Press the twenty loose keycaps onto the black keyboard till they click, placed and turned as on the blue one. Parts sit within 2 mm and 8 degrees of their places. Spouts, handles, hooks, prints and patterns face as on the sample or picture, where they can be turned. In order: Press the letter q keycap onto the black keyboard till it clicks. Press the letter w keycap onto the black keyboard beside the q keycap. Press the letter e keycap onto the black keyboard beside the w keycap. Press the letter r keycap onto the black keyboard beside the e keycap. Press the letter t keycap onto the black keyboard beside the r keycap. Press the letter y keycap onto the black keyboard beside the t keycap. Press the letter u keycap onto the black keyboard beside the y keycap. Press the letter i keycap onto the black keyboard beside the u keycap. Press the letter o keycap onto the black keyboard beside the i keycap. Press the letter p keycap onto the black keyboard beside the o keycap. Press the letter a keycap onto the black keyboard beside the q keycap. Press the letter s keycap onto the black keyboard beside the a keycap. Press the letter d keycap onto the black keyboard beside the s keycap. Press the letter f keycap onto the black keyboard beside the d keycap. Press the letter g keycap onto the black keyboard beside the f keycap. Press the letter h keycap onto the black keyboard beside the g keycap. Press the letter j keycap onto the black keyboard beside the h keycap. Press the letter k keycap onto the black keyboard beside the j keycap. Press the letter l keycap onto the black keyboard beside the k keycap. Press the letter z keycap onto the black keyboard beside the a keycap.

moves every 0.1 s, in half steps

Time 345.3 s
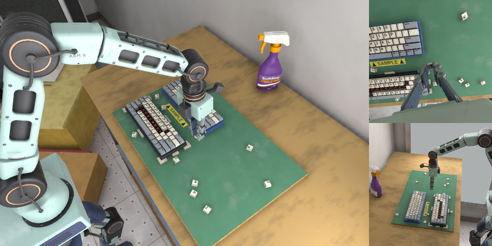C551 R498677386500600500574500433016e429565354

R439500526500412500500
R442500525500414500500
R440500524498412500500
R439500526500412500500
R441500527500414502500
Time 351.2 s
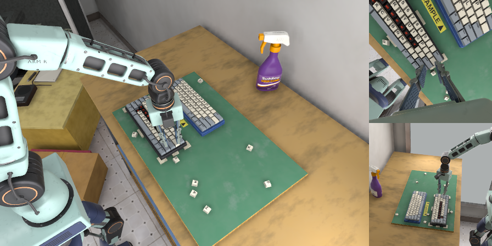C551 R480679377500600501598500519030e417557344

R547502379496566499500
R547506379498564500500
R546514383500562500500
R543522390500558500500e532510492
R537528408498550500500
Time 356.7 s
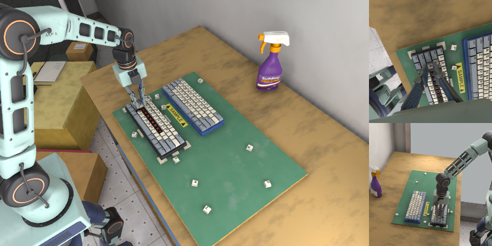C551 R446682429500600500583500556016e415562363

R500510500
R500508500
hold
hold
R500502500500500500506
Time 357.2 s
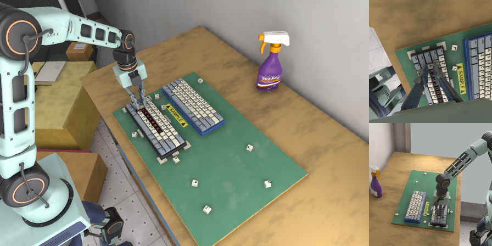C551 R446683429500600500583500556016e416562363

R500500500
hold
hold
hold
R500500500
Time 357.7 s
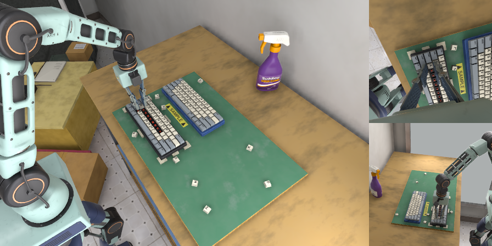C551 R446683429500600500583500556021e416562363

R500498500
R500494500
R500494500
hold
hold
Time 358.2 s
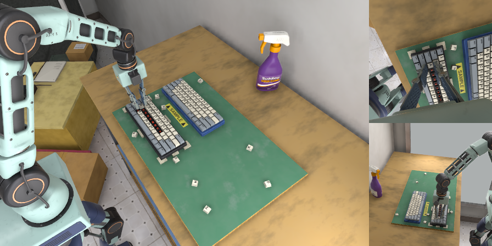C551 R446682429500600500583500556022e415562363

R497498504504500503478
R494498507509500508500
R494498509513500509500
R494500507513500509500
R495502505511500506500
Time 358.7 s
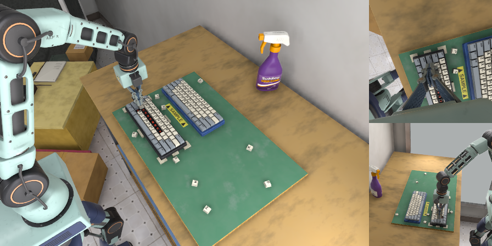C551 R444682431494599509583500555000e417561360

R499504506507500504500
R500516502
R498528498
R497530495
R497538495
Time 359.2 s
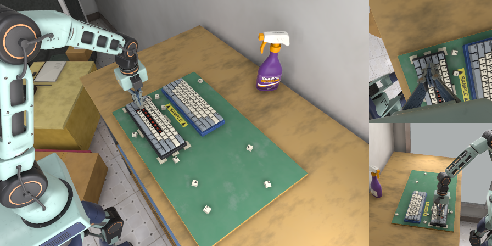C551 R444683431494599512583499555000e418561360

R497540493
R497538495497500504500
R498520498
R500504500
R500500500
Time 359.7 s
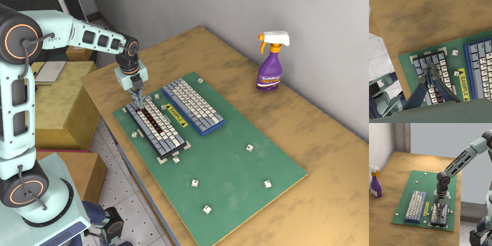C551 R444683431493599511583500555000e418561360

hold
R500500500
hold
R500500500500500500524
R502494500496502497500
R507486504493504496500
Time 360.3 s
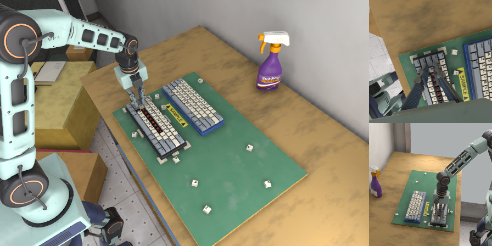C551 R444682431494599510584500555023e417561360

R525482515491514496500
R545484528491528496500
R568492545495544497500
R587498554498554500500
R598500561502560500500
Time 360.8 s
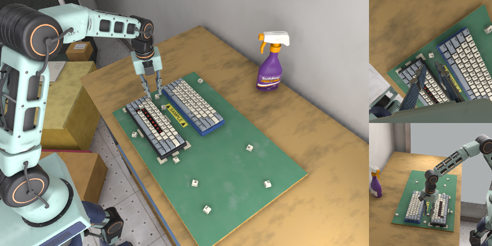C551 R462679442498600505598501520030e422568369

R601500564508564500500
R603500564511564498500
R606502562511564498500
R608506563511564496500
R602514560509562496500
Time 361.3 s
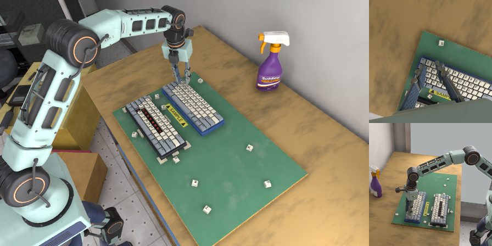C551 R490680460505599512592500460030e433584384

R593522554509556494500
R580528547507550493500
R557528532507536495500
R533526519505520497500
R517518508503508496500
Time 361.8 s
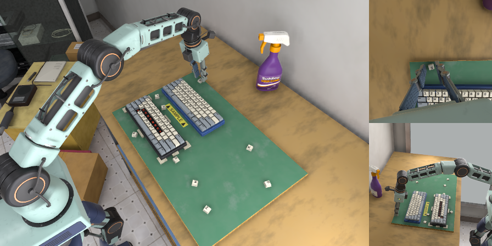C551 R506687469512598513573500432030e440604394

R505514503
hold
R500504500
hold
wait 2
R500500500500500500485
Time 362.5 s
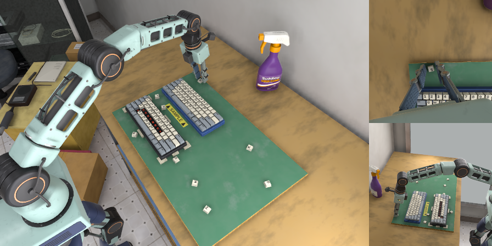C551 R506689469513598514573500432030e440604394

hold
hold
hold
R498494500
R496484499500498500500
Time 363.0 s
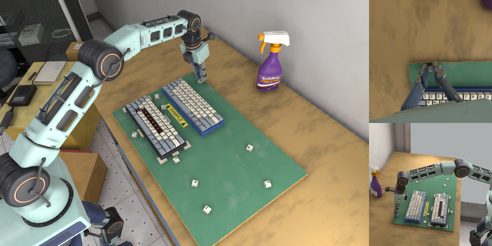C551 R506688469513598514573500431015e440604394

R489470494500486500500
R478456485500468500500
R464454474500450500500
R450464465500432500500
R441478459500418500500
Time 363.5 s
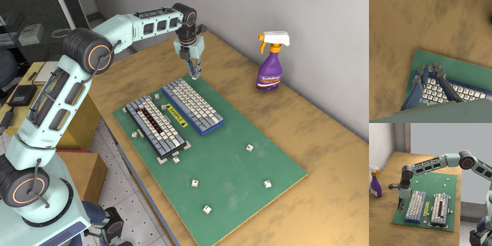C551 R498678464507598518593500463015e438590385

R437490457500412500500
R435498456498410500500
R434500454498410500500e498468461
R436500454498412502500
R436500454498410502500
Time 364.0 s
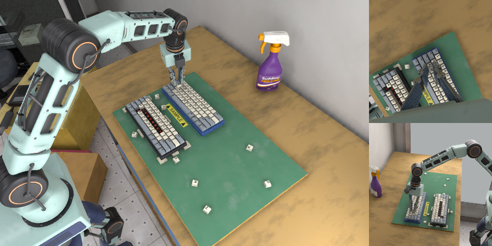C551 R482677452494598518593499537015e437578372

R436500452500410502500
R436500452500410502500
R439500451498410500500
R439500451498410500500
R437500450500410500500
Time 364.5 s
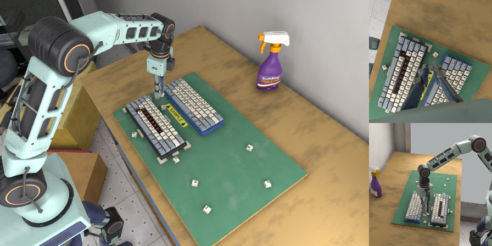C551 R463677438482598505524500597015e437573364

R439498451500410500500
R442500453498414502500
R449504459498424502500
R462510468500440502500
R475510481500462500500
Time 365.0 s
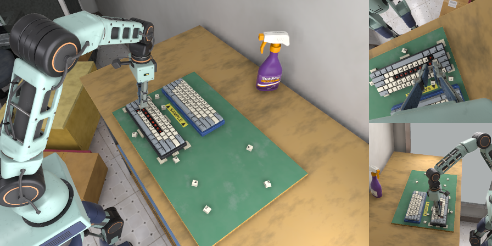C551 R449678426483598491452500587015e433569359

R487510491500482500500
R496510497
R500508498
R500504500
hold
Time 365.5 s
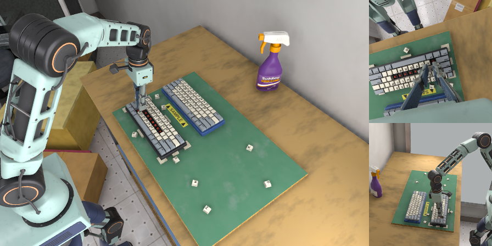C551 R447680425484598490445500583015e433569359

hold
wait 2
R500504500
R498506502
R498508502
R500510500
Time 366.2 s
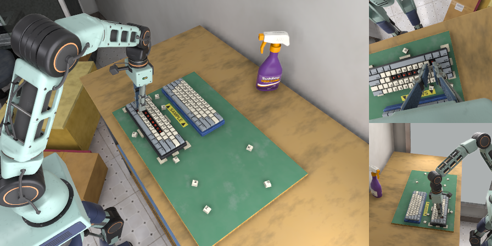C551 R447681425484598490445500583015e434569359

R502508500500498500500
R502506500
hold
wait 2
R500500500500500500506
hold
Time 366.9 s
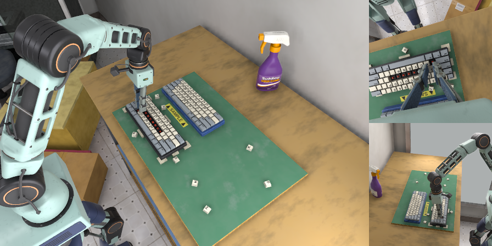C551 R447682425484598490444500583015e434570360

hold
hold
hold
hold
R500498500
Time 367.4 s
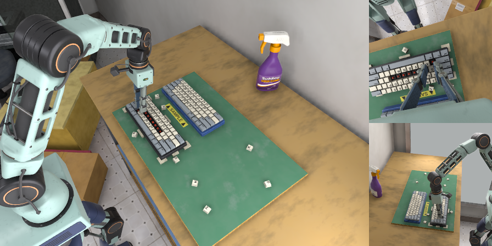C551 R447682425484598490444500583021e434570360

R500494500
R500494500
R500496500
hold
hold
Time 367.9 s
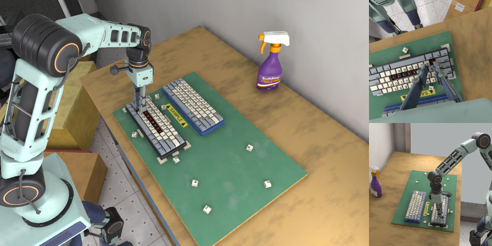C551 R447681425484598490444500583021e434569359

hold
R496500497500500498479
R493498494501500496500
R493498494503500495500
R496502497
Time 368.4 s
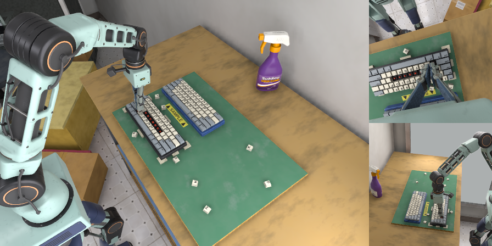C551 R446681424487599491444500583000e432567358

R500504500503500496500
R500508500
R498518498
R498528498
R498530498
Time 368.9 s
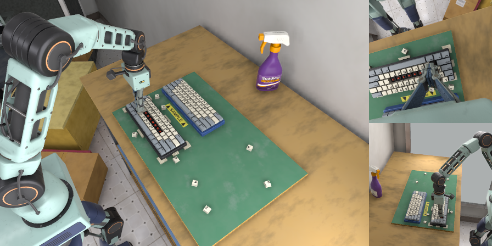C551 R446683424489599493444500583000e432567358

R497536495
R497538495
R499536496
R500520498
R502502500
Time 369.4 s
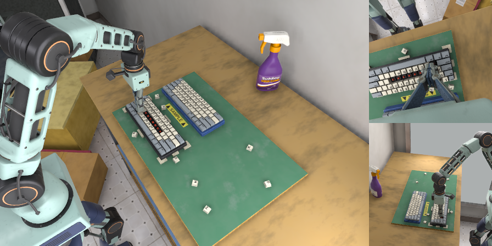C551 R446683424489599493444500583000e431567358

R502498502
hold
hold
hold
R500492498503502496524
R506486491506508491500
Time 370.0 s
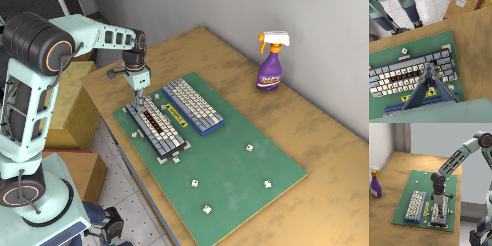C551 R446683424488599492444500583000e431567357

R516482473507522487500
R532484451507540487500
R550490426504562489500
R562496405502578490500
R567500393501586494500
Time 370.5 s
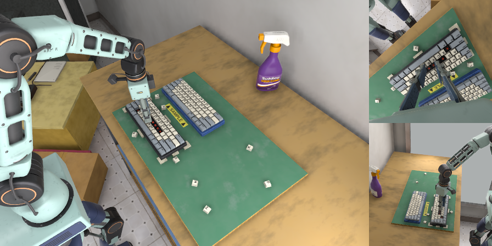C551 R457679408499600500487500599030e420558346

R568502389500588498500
R569502392498588500500
R569502394498588502500
R561506402498580502500
R554514415498568500500
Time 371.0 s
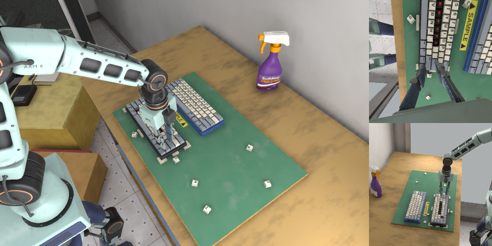C551 R474680381499600501559500580030e417556339

R536522442498546498500
R521528468498528500500
R509528487498512500500
R503526496
R498520500
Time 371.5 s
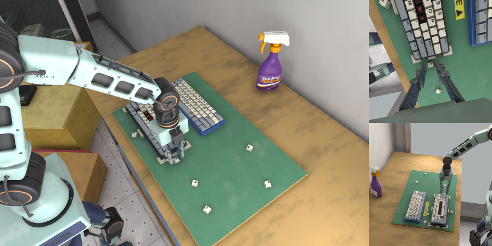C551 R481687370500600500582500557030e423558338

R500514500
R502508500
R500504502
R500502502
hold
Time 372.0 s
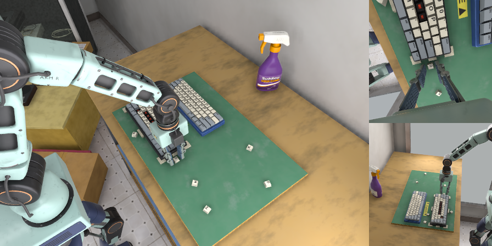C551 R481689370500600500582500558030e424559339

hold
hold
R500500500500500500485
hold
hold
hold
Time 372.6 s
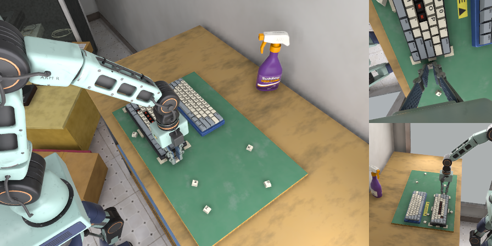C551 R481689370500600500582500558016e424559339

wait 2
R500494500
R500482500
R497468505
R491456516
R476456540
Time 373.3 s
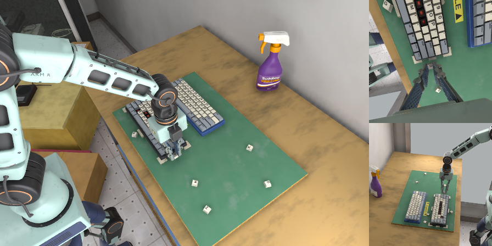C551 R480682371500600500582500558016e420557338

R460466567500502500500
R446478593
R439490610
R434498613
R434502615502502502500
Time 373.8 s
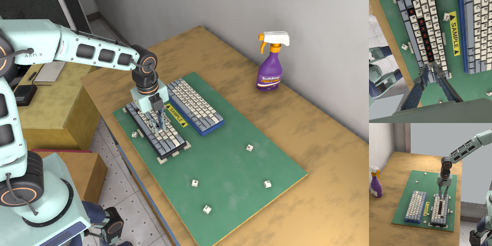C551 R465677397501600499582500557016e415557345

R437502610
R443506601
R456508577
R472510549502502500500
R487512524
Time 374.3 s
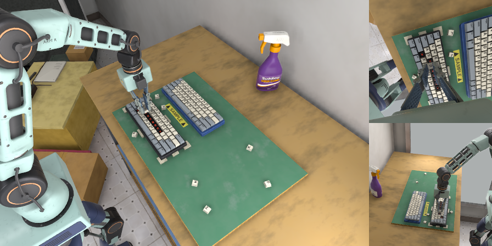C551 R452679419500600499583500556016e418560355

R496510507
R500506500
R500504498
hold
hold
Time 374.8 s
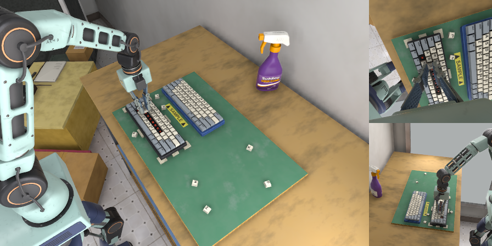C551 R451681421500600500583500555016e418561356

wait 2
R502502500
R502506500
R500508500
R500508500
R500506502
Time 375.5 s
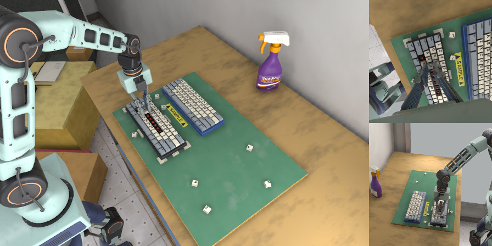C551 R451682421500600500583500555016e419561357

R500506502
R500504500
hold
hold
R500500500500500500506
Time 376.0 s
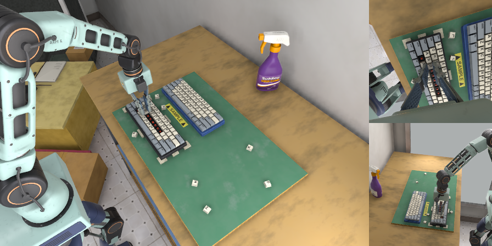C551 R451683421500600500583500555016e419561357

hold
hold
hold
hold
R500500500
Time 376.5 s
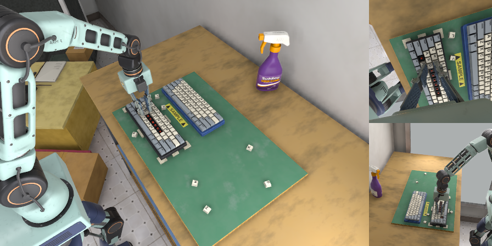C551 R451683421500600500583500555022e419561357

R500498500
R500494500
R500494500
R500496500
hold
hold
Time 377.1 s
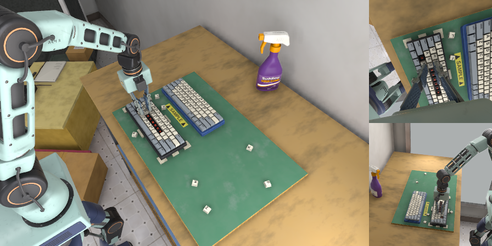C551 R451682421500600500583500555022e419561356

R497500504505500503478
R494498507509500506500
R494498507511500508500
R494500507513500509500
R497502505511500506500
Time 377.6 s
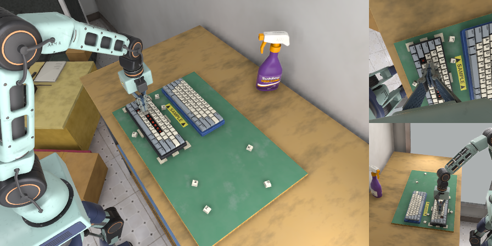C551 R450681423494600508583500555000e420560354

R497506504507500504500
R497516504504500503500
R498528498
R499530496
R497536495
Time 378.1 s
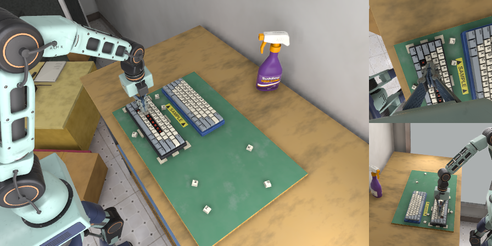C551 R449683423493599512583499555000e421561353

R497538495
R497536495
R498520498
R500502500
R500498500
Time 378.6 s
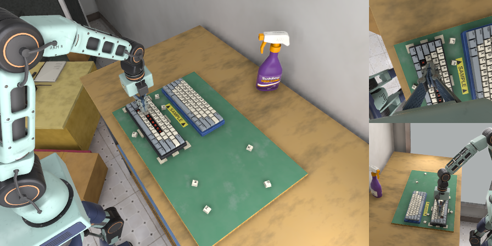C551 R449683423493599512583500555000e421561353

hold
hold
hold
R502492498496500497524
R507486493493504494500
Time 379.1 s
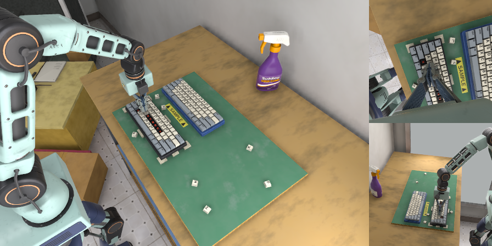C551 R449682423493599510583500555000e421561353

R524482480489512494500
R544484466487524493500
R568492449487536493500
R587498434491546496500
R594500427494550499500
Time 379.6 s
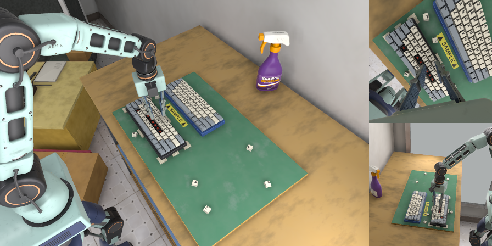C551 R464679412500600501595500531030e420560353

R597502424498552500500
R599502424500552500500
R597500424500552500500
R597500426498552498500
R599500424498552498500
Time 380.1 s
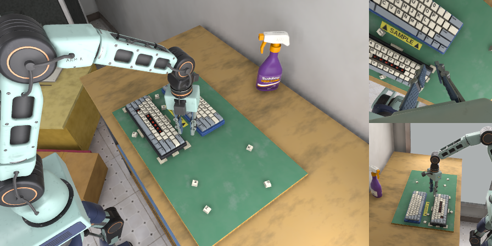C551 R494679389500600500597500476030e429563349

R599500424500552500500
R597500424500552500500
R597502424500552498500
R597502426500552498500
R597500424498552498500
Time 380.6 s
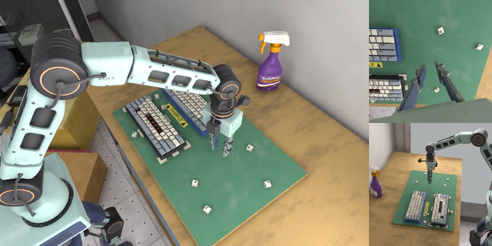C551 R518679371499600500577501436030e443571346

R597502426498552500500
R597506424500552500500
R597514426500552498500
R587522432500548498500
R575528442500540498500
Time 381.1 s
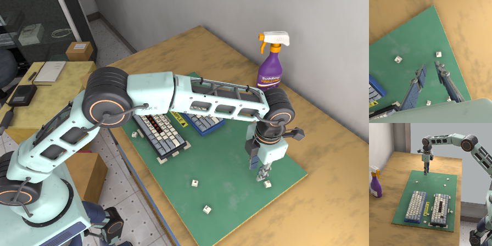C551 R546683349499600500534501406030e461588343

R555530460498528498500
R531526478498516498500
R512520492
R505514497
R502508500500500498500
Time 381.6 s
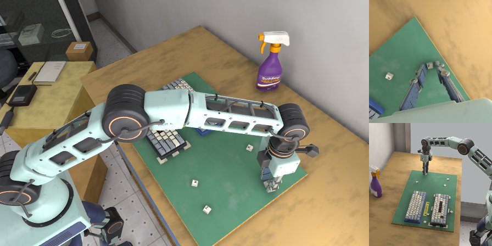C551 R553689344500600500523500403030e467598341

hold
R500500502
hold
hold
hold
R500500500500500500485
